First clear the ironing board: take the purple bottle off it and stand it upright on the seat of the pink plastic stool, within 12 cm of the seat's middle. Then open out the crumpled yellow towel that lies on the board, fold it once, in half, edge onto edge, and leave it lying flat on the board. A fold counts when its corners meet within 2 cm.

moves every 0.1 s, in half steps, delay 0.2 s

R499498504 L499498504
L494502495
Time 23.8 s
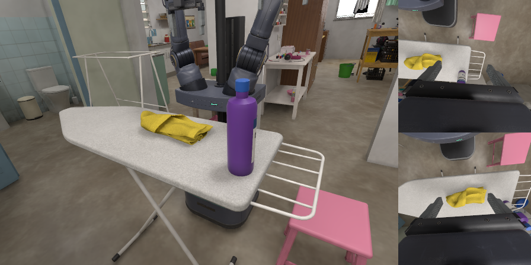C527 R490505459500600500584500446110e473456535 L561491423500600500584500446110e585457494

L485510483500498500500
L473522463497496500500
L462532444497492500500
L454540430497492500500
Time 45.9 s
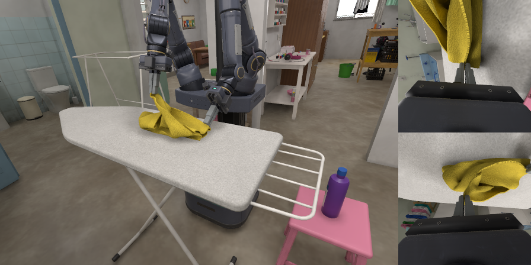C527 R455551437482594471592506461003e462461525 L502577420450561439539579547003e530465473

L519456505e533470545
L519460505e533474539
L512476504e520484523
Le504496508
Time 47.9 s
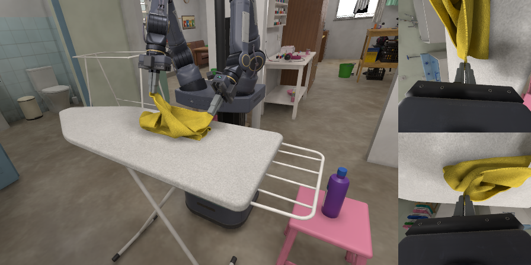C527 R454550438482594471590505457003e462461525 L507567419448563442539578549003e542458481

R490476515499516494500 L519466492513514506500
R490476515499516494500 L519464492513514506500
R491476518497516495500 L522464492511514506500
R488472521497518495500 L521464493513512506500e540502514
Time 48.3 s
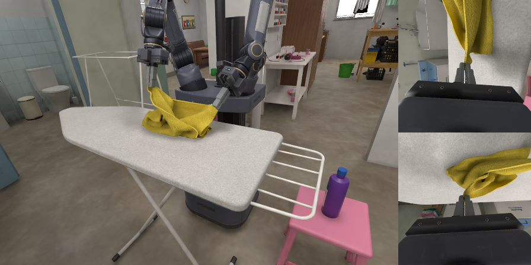C527 R452545441482594472585501447003e461459529 L511560417439565454540575552003e566456481

R486468524498522493500 L522458495515512504500
R487466526499524492500 L527454496516512502500
R483460528497528490500 L527448496519512502500
R476448540494538488500 L531432494520508498500
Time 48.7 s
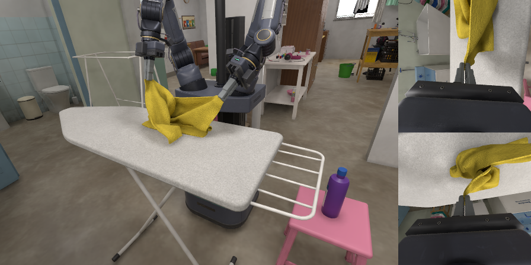C527 R450539445482595473577496436003e460458534 L516552415433566466542572556003e576457485

R469434552495552483500 L538412494522504492500
R466426562495562481500 L540400498521496483500
R462428564495566481500 L538402497519490477500
R457428570493572479500 L537402499518486468500
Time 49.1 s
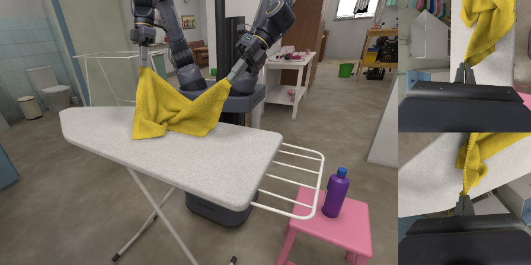C527 R445527454484596475553487416003e459455544 L523536413434572479547562563002e582457490

R453430575493578479500 L536406500516482461500
R453438578496580479500 L534414502511480455500
R456446575495578481500 L532426502508480455500
R460458566495568483500 L527442504505484458500
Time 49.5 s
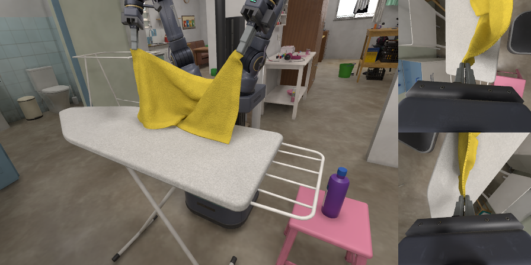C527 R436513469486597479500478402003e456454557 L530516412455588482552542574002e588458495

R468468553497556488500 L521458506505488465500
R479478537499540492500 L515472504504492475500
R488486524499524494500 L509482502502496484500
R494494513500512497500 L506492502502498491500
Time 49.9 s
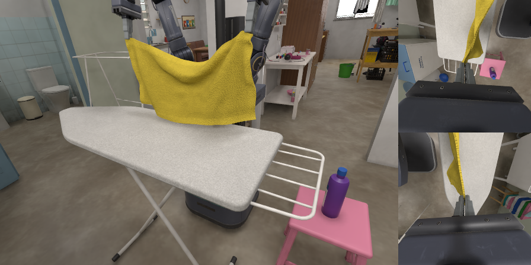C527 R428504481488598482454478414003e453455567 L536505413483597482553524581002e584457492

hold
hold
hold
L500498503
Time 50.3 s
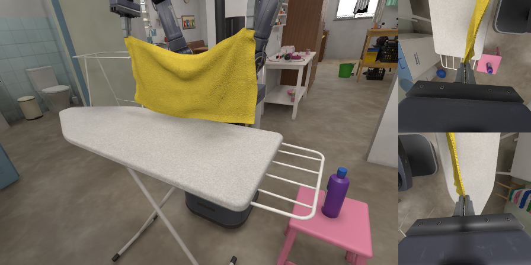C527 R427503483489598482447479418003e453455569 L537503413489598483553521582002e582457490

hold
R503498502
hold
hold
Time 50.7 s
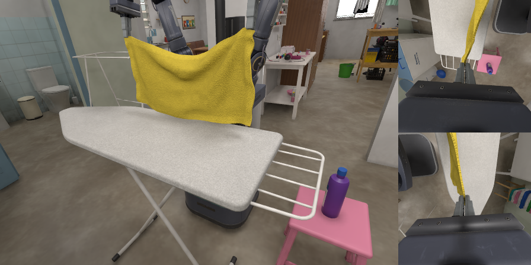C527 R427503483488598482447479418003e453455569 L537503413489598483553521582002e582457490

hold
hold
hold
hold
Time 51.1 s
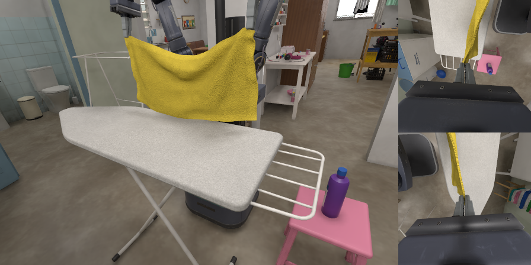C527 R427503483488598482447479418003e453455569 L537503413489598483553521582002e582457490

hold
hold
hold
hold
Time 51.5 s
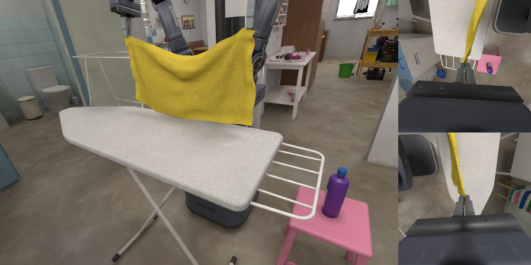C527 R427503483488598482447479418003e453455569 L537503413489598483553521582002e582457490

hold
hold
hold
hold
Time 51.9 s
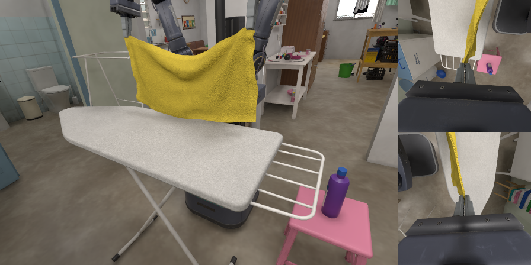C527 R427503483488598482447479418003e453455569 L537503413489598483553521582002e582457490

hold
hold
hold
hold
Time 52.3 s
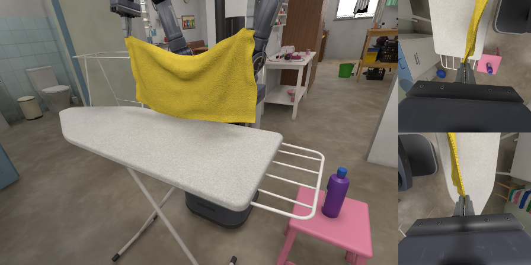C527 R427503483488598482447479418003e453455569 L537503413489598483553521582002e582457490

hold
hold
hold
hold
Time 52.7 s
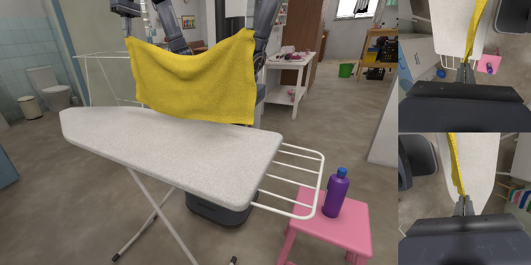C527 R427503483488598482447479418003e453455569 L537503413489598483553521582002e582457490

hold
hold
hold
hold
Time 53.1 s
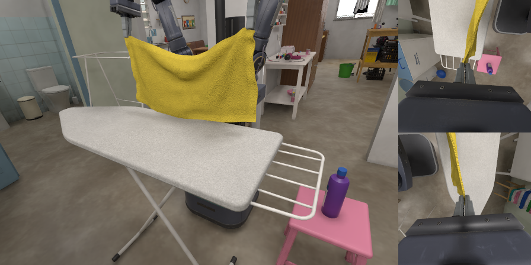C527 R427503483488598482447479418003e453455569 L537503413489598483553521582002e582457490

hold
hold
hold
hold
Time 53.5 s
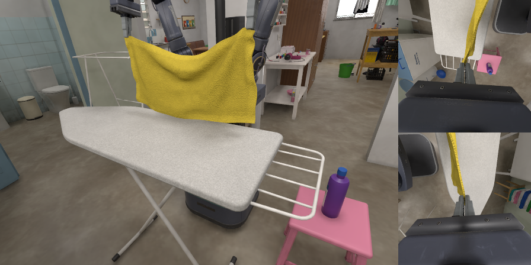C527 R427503483488598482447479418003e453455569 L537503413489598483553521582002e582457490

hold
hold
hold
hold
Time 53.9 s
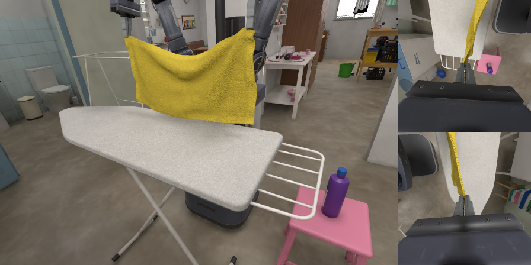C527 R427503483488598482447479418003e453455569 L537503413489598483553521582002e582457490

hold
hold
hold
hold
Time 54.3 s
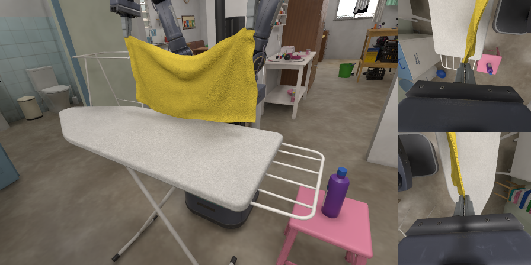C527 R427503483488598482447479418003e453455569 L537503413489598483553521582002e582457490

hold
hold
hold
hold
hold
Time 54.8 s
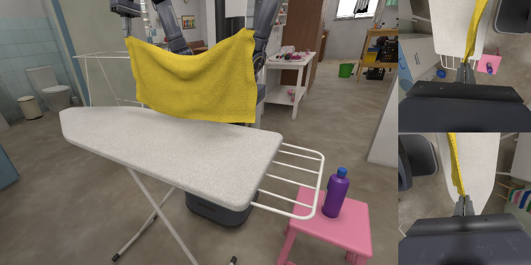C527 R427503483488598482447479418003e453455569 L537503413489598483553521582002e582457490

hold
hold
R490514503501500498500 L505510494
R480530502502500497500 L508522483501500498500
R471554498504502498500 L508542473504500498500
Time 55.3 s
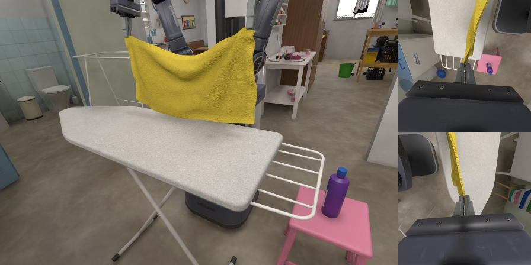C527 R427503483488598482447479418003e453455569 L537503413489598483553521582002e582457490

R466568491504502498500 L505556468505500497500
R471582482 L496574466
R476584473 L485582468
R477586468497500500500 L479586465497500500500
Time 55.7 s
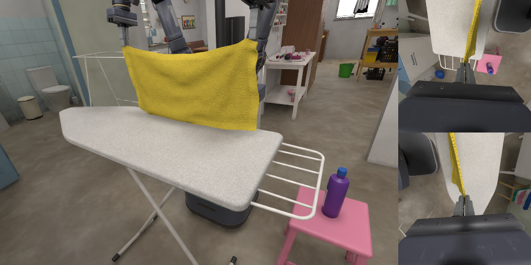C527 R422514482490598485447482417003e453455565 L538512408490598485553518583002e577456487

R477582464496500502500 L477584461496500502500
R472582458495500503500 L472584455495500503500
R469580452493500505500 L467584448493500505500
R466578447492500504500 L464582443492500507500
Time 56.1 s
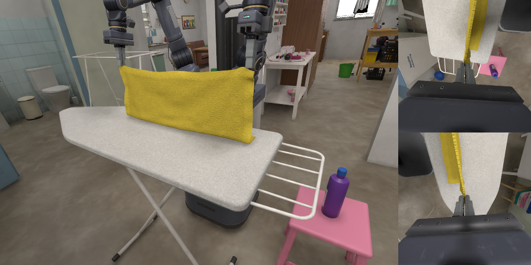C527 R417532475490598484447482417003e453455554 L534530399491598485553518583002e569457480

R465574444491500505500 L461580440491500505500
R462574442491500505500 L459580436491500505500
R463572440491500505500 L459578436491500505500
R463564440492500504500 L460568438491500505500
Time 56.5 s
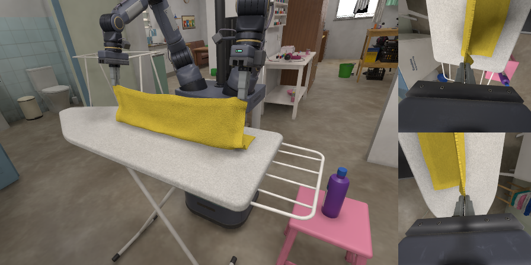C527 R409549464487597480447476418003e451459538 L526548387487597480553524582002e558461468

R463556440492500504500 L460558438492500504500
R463548440493500505500 L459550439495500503500
R464542443495500503500 L462544442495500503500
R464536443496500502500 L462536442
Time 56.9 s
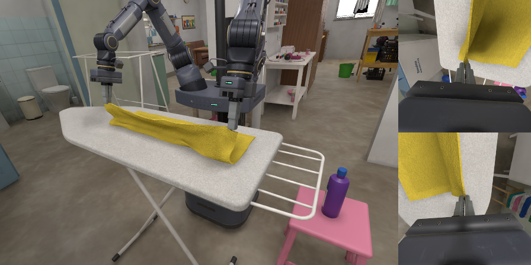C527 R401563451484596475448471419003e446467524 L518563374484595475552530580002e549471455

R464532443496500502500 L462532442496500502500
R463532440496500502500 L461532440
R464530443 L464530443498500503500
R469522455496502502500 L472522455
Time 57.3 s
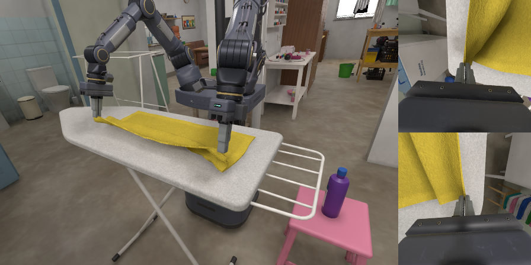C527 R393572439483595473449468420003e440477512 L509572361483595473552532579002e542482445

R479516468 L479516468
R490506484 L488506486497498500500
hold
hold
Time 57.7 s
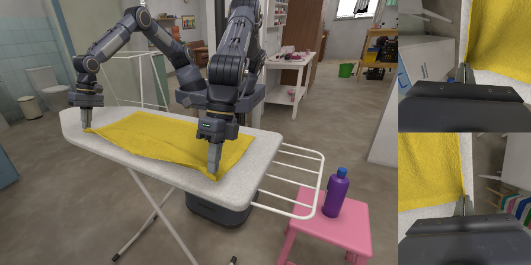C527 R387578428482594471449466421003e437487504 L503577351482594472551533579002e537494437

hold
hold
hold
hold
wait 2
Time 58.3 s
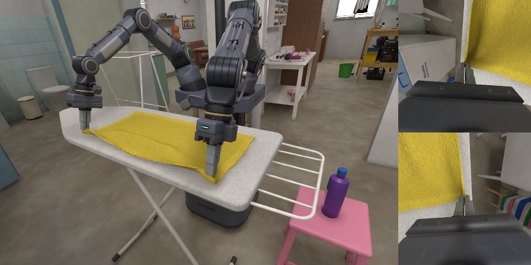C527 R386578428482594471449466421003e436488504 L502578350482594471551534579002e536495437

R509488515498500503500 L509488515496500502500
R516474528493500505500 L518474529493500505500
R530456549487500507500 L531454551488500508500
R537450563484500510500 L540448565484500510500
R546450577480500512500 L550450581480500512500
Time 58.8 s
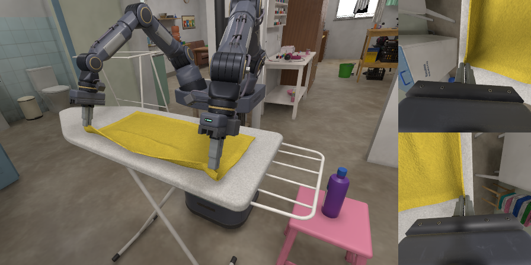C527 R388574431479593468450462422003e438484507 L505574354480593468550538578002e539490440

R551462584480500512500 L554462589480500512500
R554476589479500514500 L556476596479500514500
R554490589479500514500 L555490595479500514500
R549500583480500512500 L554502586480500512500
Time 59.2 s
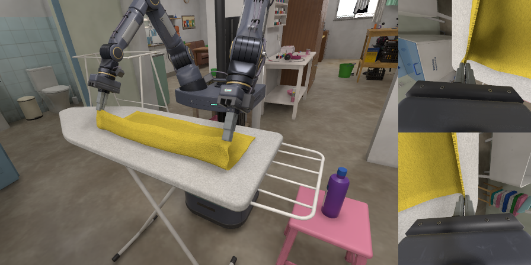C527 R398565447471585455454447429003e446467523 L515565370472585455546553571002e552471454

R544508573483500512500 L549508577483500512500
R537516563485500509500 L542516566485500509500
R532524556487500507500 L536524557487500507500
R527530550488500508500 L529530551488502508500
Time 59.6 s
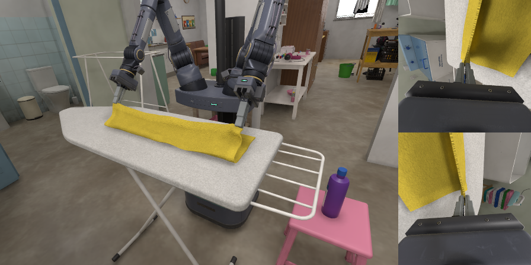C527 R408566463464575444460434437003e454459534 L526566387465575444540566563002e572464465

R527536547488500508500 L528534548488502508500
R528536545488500508500 L529534546488500508500e552526490
R526536544488500506500 L527536547489500507500e541526487
R523532539491500505500 L525532543489500507500e537528486
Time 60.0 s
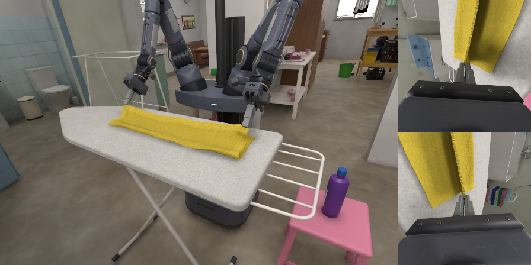C527 R414573473460568438464426443003e454459533 L533572398460568438537574557002e588468466

R518526532492500504500 L521526535492500507500e531526487
R509514520495500503500 L511514522e517516491
hold
R500500503
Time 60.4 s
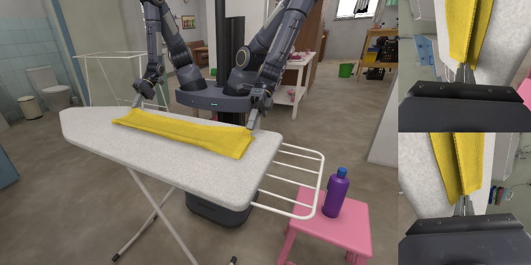C527 R419578480458563434466422447003e451464525 L537578405458562434534578552002e596474463

hold
hold
R504502508 L502502504
R507506513 L503506505
R510508516 L503508505
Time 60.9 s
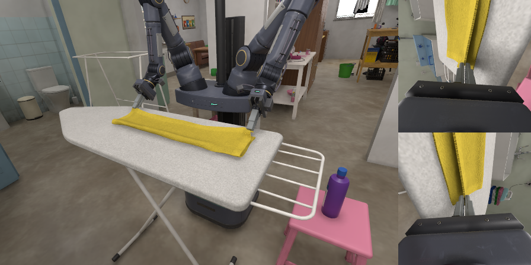C527 R419579481458562434467421448003e451465523 L537579406457562434533579552002e596474463

R509508515500500500519 L502506504497500500520
R504506511 L500504503
L500502503500500500500
L500498503
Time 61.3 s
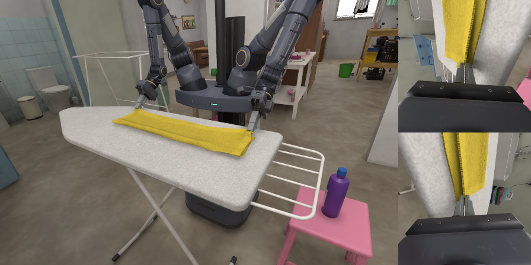C527 R421581483458562434467422448003e450466521 L538581406457561434533579551002e597476461

hold
hold
hold
R500496500 L499496502
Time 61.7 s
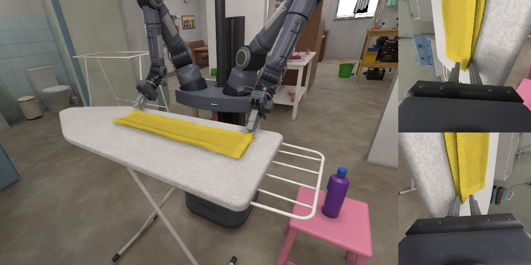C527 R421581484458562434467421448022e450467520 L538581406457562434533579552022e597476461

R498494499 L498494499
R497492498 L497492498
R497490500 L498490499
R505490517 L508490512
R511492537500500500538e502490517 L526488526500500500538
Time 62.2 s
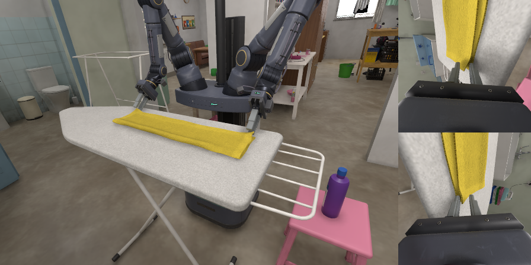C527 R421580483458562434467421448022e450466521 L538580406457562434533579552022e597476462

R509480553507500495500e504470562 L542478534507500495500
R504470559515500491500e507450616 L551470533515500491500
R497470546515500491500 L537468521516500490500
R494478526515500491500 L522476507515500491500
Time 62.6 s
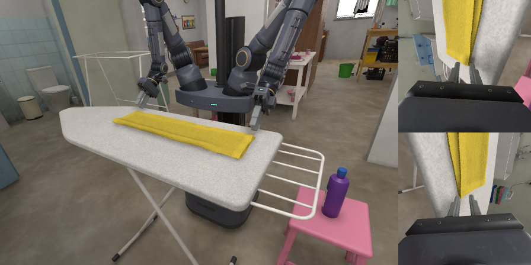C527 R422578489458564435466423446022e451463528 L543578409458563435534577553030e598471469

R491480511513500493500 L512480497513500493500
R491480511511500493500 L515482497511500493500
R489480514511502493500 L513482500512500492500
R492480514512502492500 L514480498512500492500
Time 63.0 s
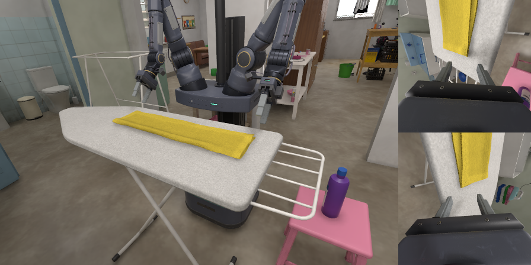C527 R421572496463572442461431439060e453455550 L548572412462573442539569561060e595464481

R493480512513500493500 L517478495511500493500e543516526
R493480512512500492500 L517478498511500493500e541518522
R492476514515500491500 L517474498512500492500e535516520
R489472517516500490500e548492507 L518468497516500490500e526514516
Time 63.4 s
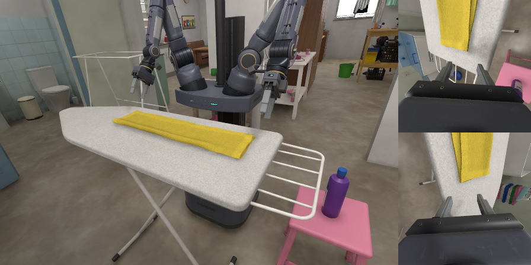C527 R419568498467579449457439433060e457454562 L552569411467579449543561567060e600465486

R488466518517500488500 L521466496519500489500e520510511
R485464519519500489500 L522464497520500488500e512508504
R485466522519500489500 L521466499519500489500e506504499
R485468522519500489500 L521466499519500489500e499500494
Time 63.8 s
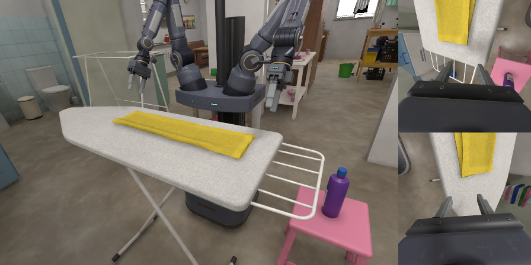C527 R417563501474587458453450427060e465452565 L556562410473587458547550573060e606468490

R488472518516500490500 L518472499516500490500e496498492
R493484512509500495500 L510484500
R498494506504500498500
L500498503500500500500
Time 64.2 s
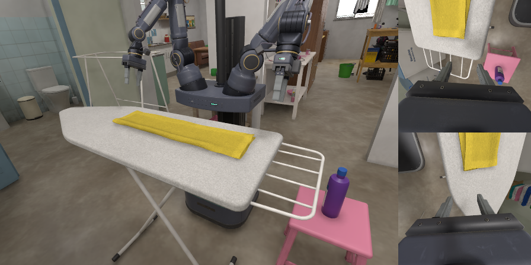C527 R415556505481593469450464421060e472452562 L560556409481593470550536579060e607469489

hold
hold
hold
hold
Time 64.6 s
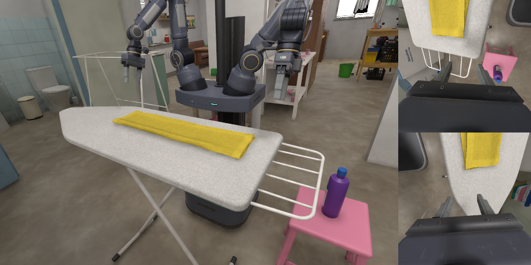C527 R414555505482594471450466421060e472452562 L561555409481594471551534579060e607469489

hold
hold
hold
hold
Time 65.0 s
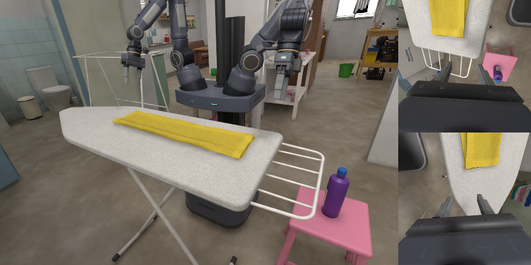C527 R414555505481594471450466421060e472452562 L561555409481594471551534579060e607469489

hold
hold
hold
hold
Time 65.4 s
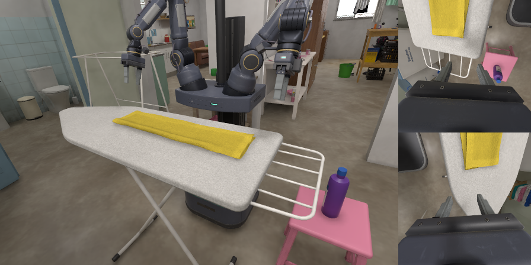C527 R414555505481594471450466421060e472452562 L561555409481594471551534579060e607469489

done
